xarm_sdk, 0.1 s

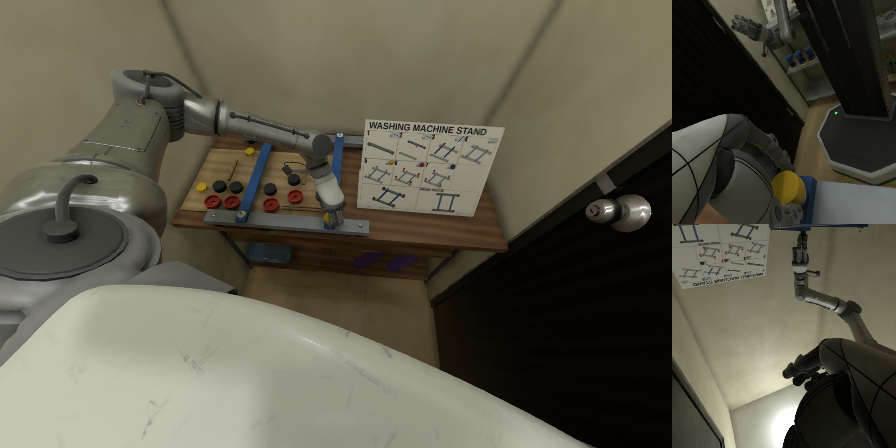R 80 -291 192, 44 -35 82, 52 85 9, 104, tips 9 -10 133, 25 112 135, 7 113 135, -11 113 131. L 500 206 78, 0 0 -100, 58 82 0, 28, tips 15 -30 134, 26 -75 135, 6 -74 135, -11 -46 61. Base. Camera 116 26 719, 49 20 -85, 38 -93 0
right.set_servo_cartesian([80.4, -290.9, 192.0, 6.1, 34.1, -27.7])
right.set_gripper_position(850)
right.move_thumb(8.7, -10.1, 133.0)
right.move_index(24.9, 112.4, 134.9)
right.move_middle(6.5, 112.8, 135.3)
right.move_ring(-11.4, 113.2, 131.3)
left.set_servo_cartesian([499.6, 206.1, 78.2, -180.0, 0.2, 144.9])
left.set_gripper_position(229)
left.move_thumb(15.2, -30.1, 133.8)
left.move_index(26.0, -74.5, 135.3)
left.move_middle(6.3, -74.0, 135.3)
left.move_ring(-10.7, -45.7, 60.6)
base.move(0.0, 0.0, 0.0)

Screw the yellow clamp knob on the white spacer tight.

right.set_servo_cartesian([80.4, -290.8, 192.0, 6.0, 34.1, -27.7])
right.move_thumb(8.8, -9.9, 133.1)
right.move_index(24.9, 112.2, 134.9)
right.move_middle(6.5, 112.7, 135.4)
right.move_ring(-11.4, 113.0, 131.4)
left.set_servo_cartesian([498.6, 206.9, 79.3, -180.1, 0.0, 140.1])
left.set_gripper_position(102)
left.move_thumb(16.3, -54.8, 125.3)
left.move_index(24.0, -60.1, 131.4)
left.move_middle(6.3, -60.4, 130.3)
left.move_ring(-11.6, -46.1, 60.3)
base.move(-0.1, 0.0, 0.0)
